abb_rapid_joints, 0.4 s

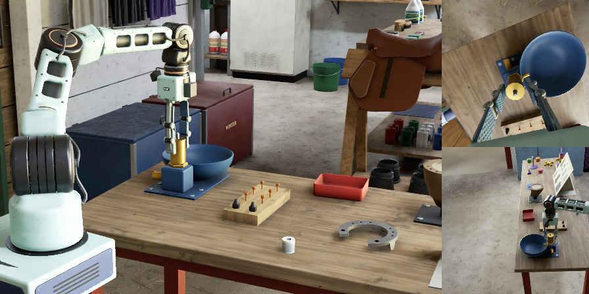R joints -43 64 -74 63 60 88 71, 639 130 952, 1 0 -100, 100 4 1, 50. Torso joints 299. Base. Camera -882 -935 1470, 82 50 -27, 52 -85 1
MoveAbsJ [-43.0,64.0,-74.2,63.3,60.2,88.4,71.4], vmax, fine, tool0;
g_MoveTo 50.2;
Set_torso [298.5];
Set_base [0.0,0.0,0.0];

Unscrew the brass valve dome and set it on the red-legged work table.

MoveAbsJ [-42.9,64.0,-74.1,63.2,60.1,88.4,71.4], vmax, fine, tool0;
g_MoveTo 29.2;
Set_base [-0.1,-0.1,0.0];
